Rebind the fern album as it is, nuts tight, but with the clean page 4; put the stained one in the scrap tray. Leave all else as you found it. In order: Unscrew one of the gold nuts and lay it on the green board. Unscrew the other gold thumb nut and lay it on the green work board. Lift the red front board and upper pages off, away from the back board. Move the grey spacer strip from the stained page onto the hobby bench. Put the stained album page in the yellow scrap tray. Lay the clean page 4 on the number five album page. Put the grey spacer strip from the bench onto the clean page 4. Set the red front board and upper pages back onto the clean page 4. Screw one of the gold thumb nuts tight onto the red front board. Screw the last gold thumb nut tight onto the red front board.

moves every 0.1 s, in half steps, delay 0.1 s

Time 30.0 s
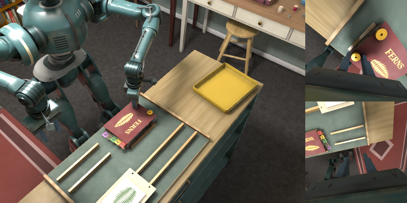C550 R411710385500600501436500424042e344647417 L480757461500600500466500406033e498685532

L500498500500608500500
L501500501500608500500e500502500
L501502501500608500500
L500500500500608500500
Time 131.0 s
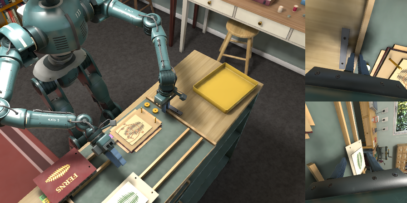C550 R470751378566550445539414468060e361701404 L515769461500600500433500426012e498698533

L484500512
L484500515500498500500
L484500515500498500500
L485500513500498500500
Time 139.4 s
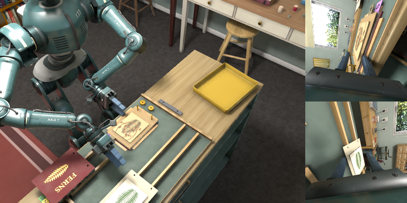C550 R470751378566550445539414468060e361701404 L466761452575524439481597515039e483708514

L497504503525500531500
L497500503524500530500e523474519
L500496500523500529500
L501494499524500530500
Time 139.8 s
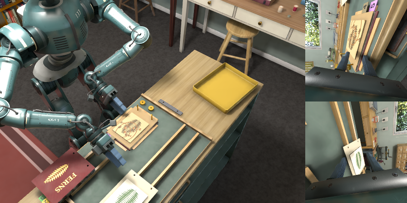C550 R470750378566550445539414468060e361701404 L466762453567551446460586532040e488702519

L501494499523500529500
L500494500523502529500
L500494500524502527500
L501492501524500527500
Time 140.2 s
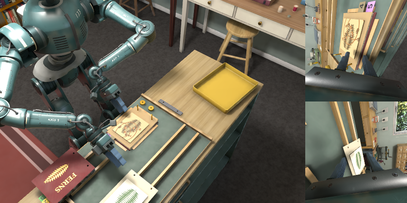C550 R470751378566550445539414468060e361701404 L466761453555571455445571544040e492700522

L499492501521500527500e510486512
L499494501517500523500e506484505
L500496500514500518500
L500496500508500510500
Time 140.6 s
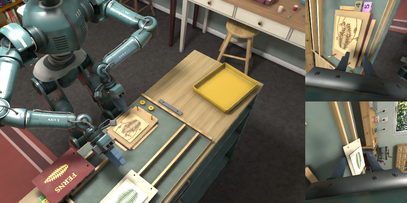C550 R470751378566550445539414468060e361701404 L466759453539586467433551554040e494697525

L500498500503500503500
hold
hold
hold
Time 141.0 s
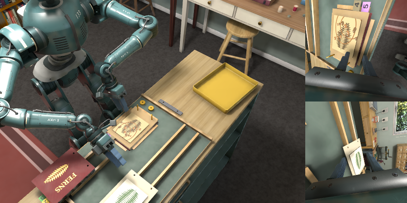C550 R470751378566550445539414468060e361702404 L466758453535589471431546556040e494696525

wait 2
L504506496501500501500
L511514491503500506500
L518522486506500508500
L522526485506500508500
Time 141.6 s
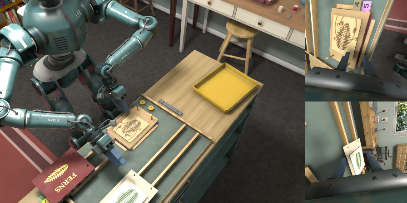C550 R470751378566550445539414468060e361702404 L467760452534590472430544557040e494697525

L514522488503500506500
L505516494503500503500
L501512499
L501510499
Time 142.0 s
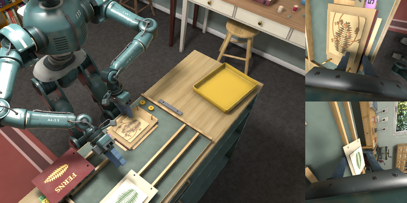C550 R470751378566550445539414468060e361702404 L470765449529592476428538558040e494700525

L500508500
L500506500
hold
hold
L501504499
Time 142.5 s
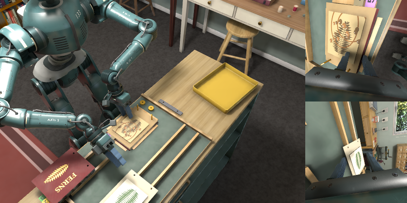C550 R470751378566550445539414468060e361702404 L470766449530592476428538558039e493700525

L501500499
L504500498
L506500497
L504500496
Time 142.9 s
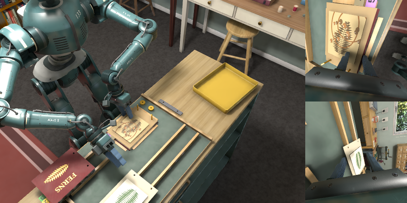C550 R470751378566550445539414468060e361702404 L471766449530592476428538558040e494700525

L504498496499500499500
L503496497490500488500
L500492500481500477500
L499490501477500471500
